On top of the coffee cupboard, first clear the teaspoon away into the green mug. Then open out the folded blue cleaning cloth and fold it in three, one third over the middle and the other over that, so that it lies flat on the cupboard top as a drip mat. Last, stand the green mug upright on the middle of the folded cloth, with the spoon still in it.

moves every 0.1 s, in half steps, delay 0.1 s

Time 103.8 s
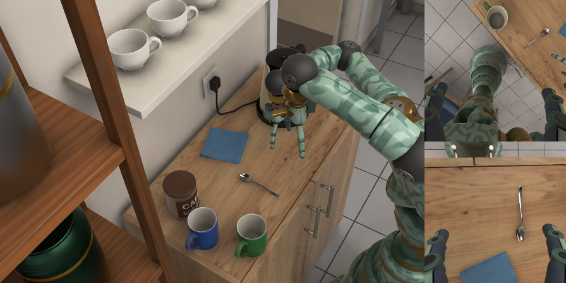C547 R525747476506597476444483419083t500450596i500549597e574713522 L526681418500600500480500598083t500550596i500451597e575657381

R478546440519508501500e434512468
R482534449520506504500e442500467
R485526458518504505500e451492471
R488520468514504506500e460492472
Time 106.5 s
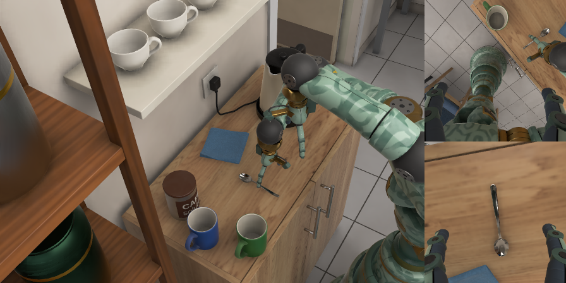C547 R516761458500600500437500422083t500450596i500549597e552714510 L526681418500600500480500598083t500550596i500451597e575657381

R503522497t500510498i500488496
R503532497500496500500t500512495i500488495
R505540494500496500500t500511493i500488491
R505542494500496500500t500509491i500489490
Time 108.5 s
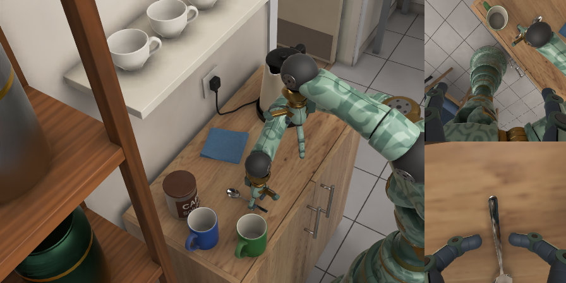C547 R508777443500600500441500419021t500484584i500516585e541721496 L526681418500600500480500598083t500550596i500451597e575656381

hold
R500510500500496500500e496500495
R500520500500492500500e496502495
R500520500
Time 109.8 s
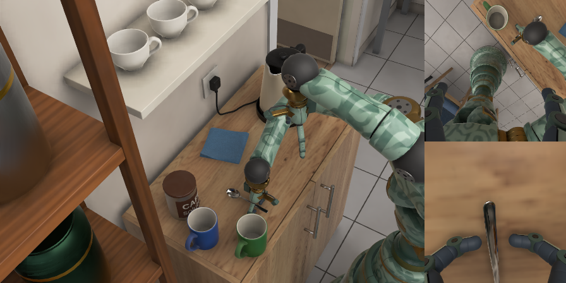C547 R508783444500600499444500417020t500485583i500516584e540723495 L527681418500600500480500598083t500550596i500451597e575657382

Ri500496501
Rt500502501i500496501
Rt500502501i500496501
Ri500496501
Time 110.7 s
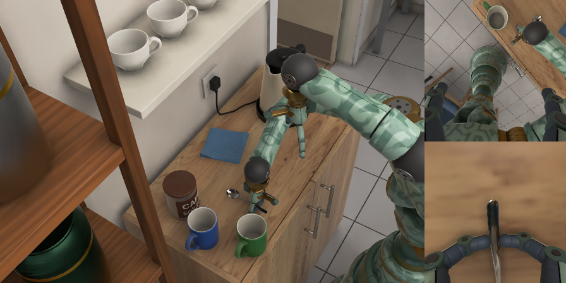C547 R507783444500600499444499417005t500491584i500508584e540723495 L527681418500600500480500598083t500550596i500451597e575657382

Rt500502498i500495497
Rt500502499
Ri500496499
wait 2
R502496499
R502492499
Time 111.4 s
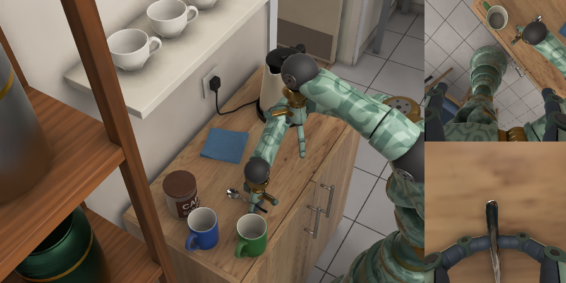C547 R507783444500600499444500417004t500491583i500507583e540723495 L526681418500600500480500598083t500550596i500451597e575657382

R504486499
R504480499t500503499i500495498
R502470499t500503499
R502460499
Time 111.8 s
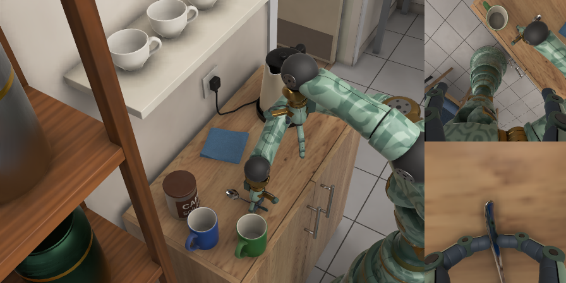C547 R508781444500600499444500417003t500492583i500506584e540722496 L526681418500600500480500598083t500550596i500451597e575657382

R502458499t500503500
R502466499i500496499
R504480499i500496498
Ri500495498
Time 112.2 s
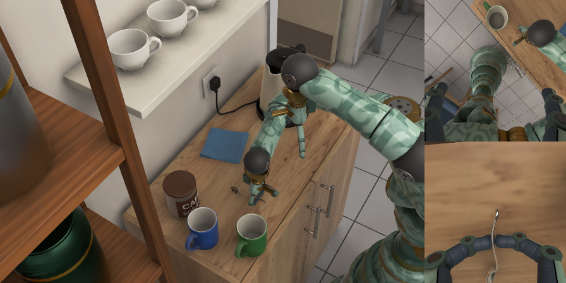C547 R508772444500600500444500417000t500494583i500504584e541719497 L527681418500600500480500598083t500550596i500451597e575657382

Rt500503499i500495497
R501498498
R501494498t500503498i500495497
R500478494497504497500i500494497
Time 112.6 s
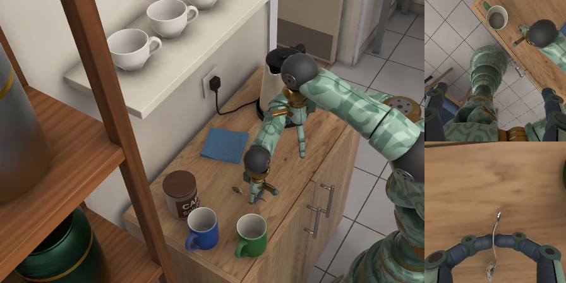C547 R508772444500600500444500417000t500494584i500504584e541718497 L526681418500600500480500598083t500550596i500451597e575657382

R499458490493510492500
R500438487490516486500
R497424484485520484500
R496420478482524482500e493472492
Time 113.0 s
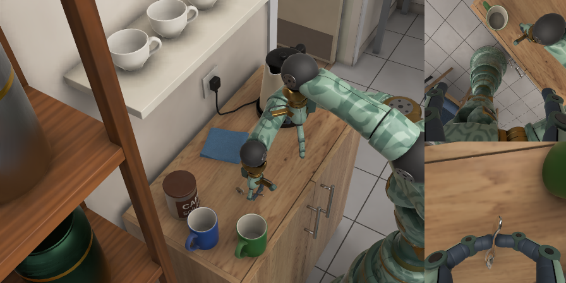C547 R507764442506600495438499422000t500494584i500504585e540716496 L526681418500600500480500598083t500550596i500451597e575657382

R495424470478528484500
R492430461474532483500
R489436451470536484500
R490446445468540485500
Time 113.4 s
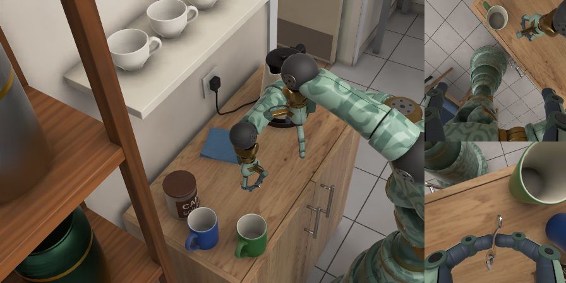C547 R505746434517595472421496439000t500494584i500504585e538711494 L526681418500600500480500598083t500550596i500451597e575657382

R490454440466540485500
R490460438466540485500
R488464439467540487500
R488466439467540489500
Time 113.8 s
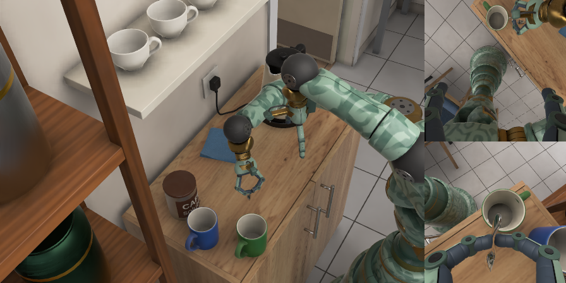C547 R503737422516584448407495464000t500494584i500504585e537711492 L526681418500600500480500598083t500550596i500451597e575657382

R490468440467538489500e495502491
R493474450472534490500
R494478460479526492500
R497488478488514495500
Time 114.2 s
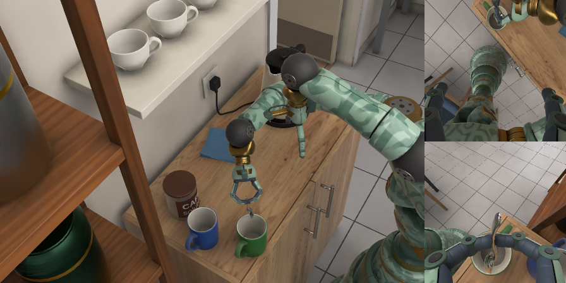C547 R500730410505568427400498492000t500494584i500504585e536712490 L527681418500600500480500598083t500550596i500451597e575656381

R502496491496504499500
hold
R504498499
R504500499
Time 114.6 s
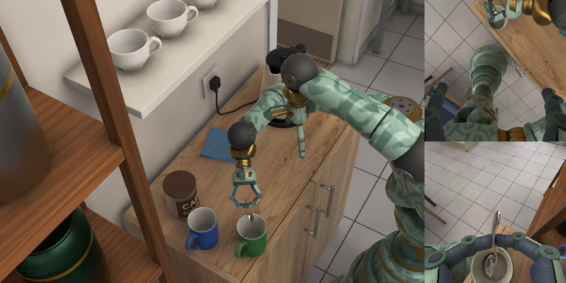C547 R499729407501564423400500499000t500494584i500504585e536713490 L526681418500600500480500598083t500550596i500451597e575656381

R504516501
R504534505
R504552505t500503499i500494495
R503566503
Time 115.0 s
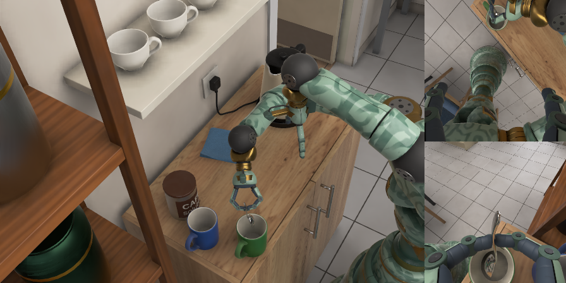C547 R500736408501564423400500498000t500494584i500504584e537716491 L526681418500600500480500598083t500550596i500451597e575656381

R504574501
R504574499
R504564499e501524496
R502552499
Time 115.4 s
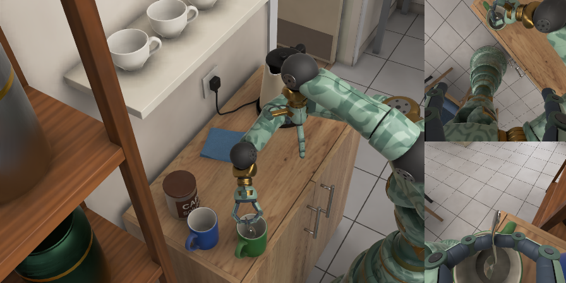C547 R500750408502564423400500498000t500494584i500504584e538722491 L526681418500600500480500598083t500550596i500451597e575656381

R502534499
R503520497
hold
R502502499
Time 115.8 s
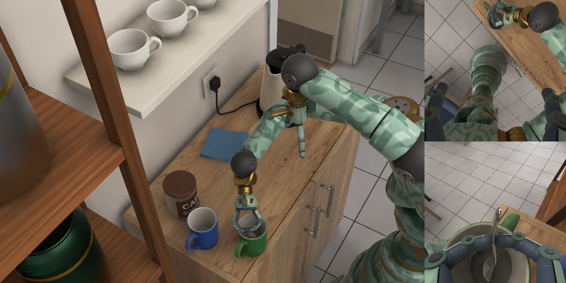C547 R500757408501564423400500498000t500494584i500504584e538725491 L527681418500600500480500598083t500550596i500451597e575657381

hold
hold
R504500499
hold
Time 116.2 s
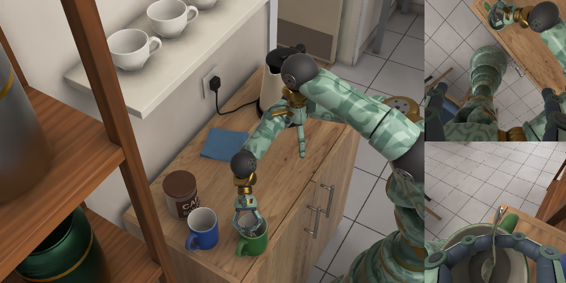C547 R500757408501564423400500498000t500494584i500504584e538725491 L526681418500600500480500598083t500550596i500451597e575657382

hold
hold
hold
Rt500502499i500497498
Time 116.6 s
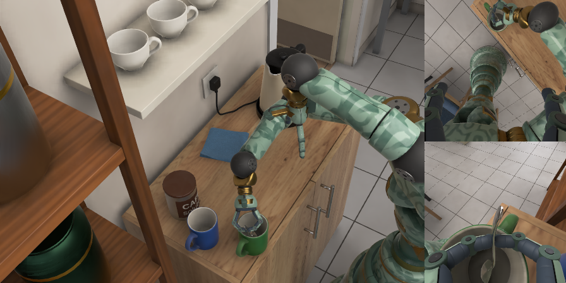C547 R500757408501564423400500498000t500494584i500504584e538725491 L526681418500600500480500598083t500550596i500451597e575657382

Rt500501500i500499500
Rt500498500i500502500
Rt500496500i500504500
Rt500491500i500509500
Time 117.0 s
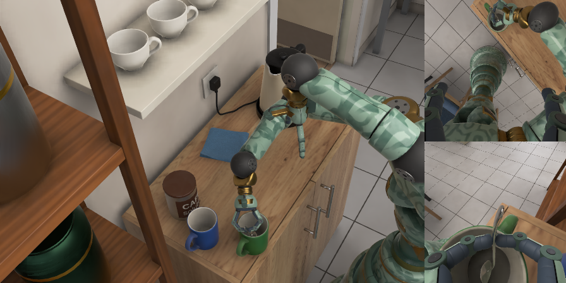C547 R500757408501564423400500498002t500493584i500505584e538725491 L526681418500600500480500598083t500550596i500451597e575657382

Rt500491501i500511500
Rt500494500
hold
Ri500502501
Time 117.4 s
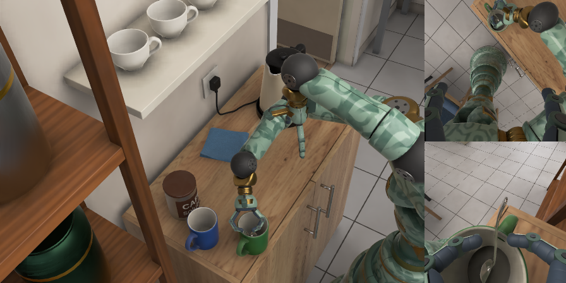C547 R500757408501564423400500498022t500483584i500516584e538725491 L526681418500600500480500598083t500550596i500451597e575657381

hold
R503486503
R502454514
R503428524
R504418526
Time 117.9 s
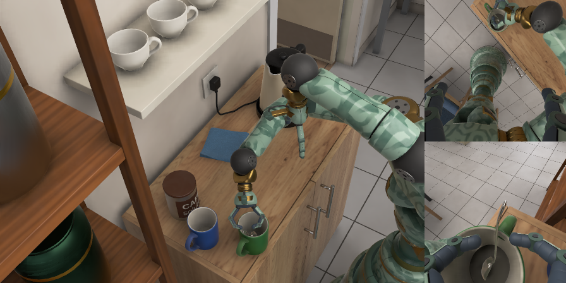C547 R500751410501564423400500499022t500483584i500517585e539722493 L526681418500600500480500598083t500550596i500451597e575657382

R503430522
R503462511
hold
R501498498
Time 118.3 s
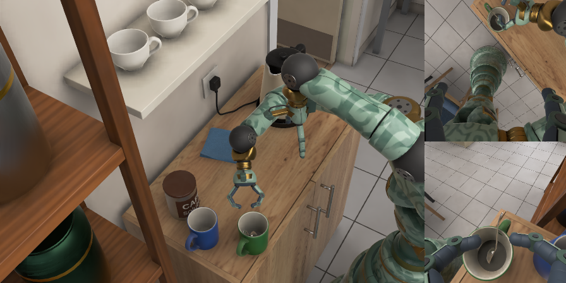C547 R500740414501564423400500498022t500483584i500517585e540718495 L527681418500600500480500598083t500550596i500451597e575657381

hold
Rt500499501
Rt500494507i500506506
Rt500484512i500517512
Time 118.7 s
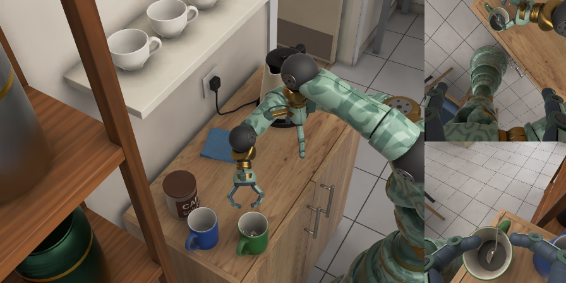C547 R500739414501564423400500498023t500483585i500517585e540718495 L526681418500600500480500598083t500550596i500451597e575657381

Rt500474511i500525511
Rt500477505i500526505
Rt500483500
hold
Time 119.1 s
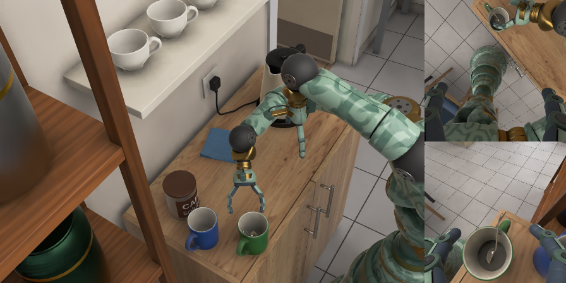C547 R500740414501564423400500498072t500458598i500541598e540718495 L526681418500600500480500598083t500550596i500451597e575657381

hold
hold
R500504529507492504500t500507500i500490500
R500510561513482509500t500512500i500487500
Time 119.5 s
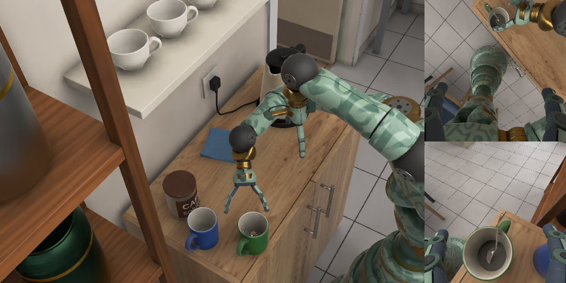C547 R500740415502565424400500498083t500450596i500549597e540718495 L526681418500600500480500598083t500550596i500451597e575657381

R497514587517474509500t500512500e518494524
R496518604522468512500t500509501i500486501e518488524
R494518612525466513500t500499500i500499500
R495520614527464513500t500498500i500501500
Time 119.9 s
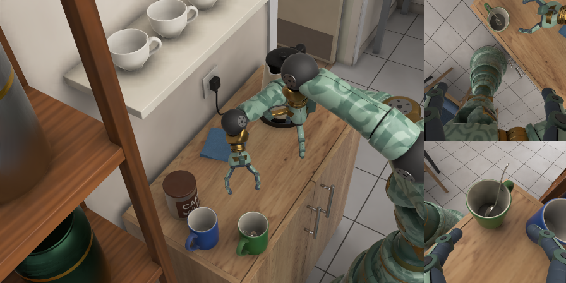C547 R498744439512577437404493473058t500464597i500532598e545716502 L526681418500600500480500598083t500550596i500451597e575656381

R497520614527464513500t500499499
R496520612524466511500t500509500i500485499
R496520612524466511500t500523498i500465492
R496520612525466513500t500499500i500504500
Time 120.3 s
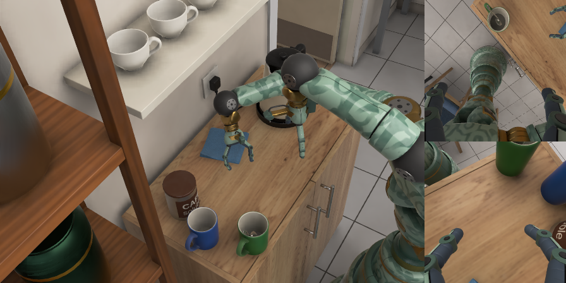C547 R496749465518589457415492448038t500472597i500521596e548716505 L526681418500600500480500598083t500550596i500451597e575656381

R496520612525464513500
R496520612525464513500e506490507
R493522609526464515500
R491528603526460517500
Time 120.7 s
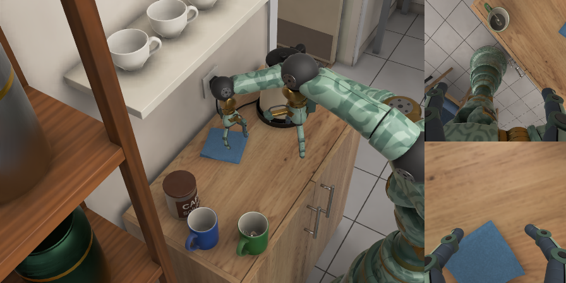C547 R494754487517596476430495429059t500464597i500534598e549715507 L526681418500600500480500598083t500550596i500451597e575656381

R486542586523452520500i500501499
R477554563520446523500
R476554539515450523500
R480546518510460518500
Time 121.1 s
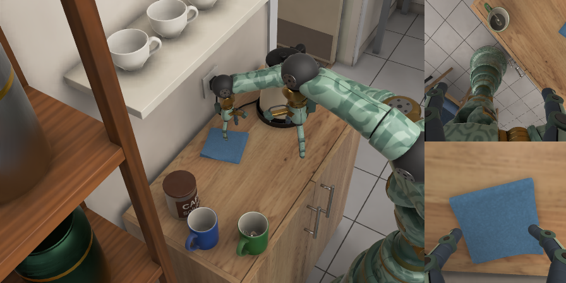C547 R490764504507600496461499408061t500463597i500536597e550716508 L526681418500600500480500598083t500550596i500451597e575656381

R492526507505478511500
hold
hold
hold
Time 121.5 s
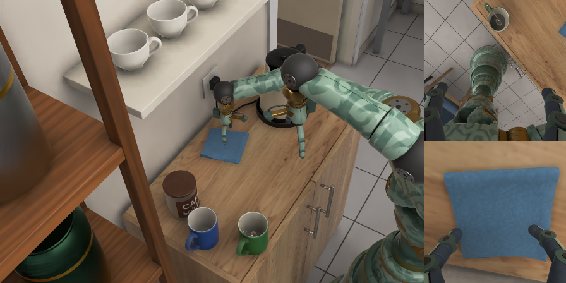C547 R487769506500600500474500404062t500463597i500536597e551719508 L526681418500600500480500598083t500550596i500451597e575656381

hold
hold
R501496496
hold
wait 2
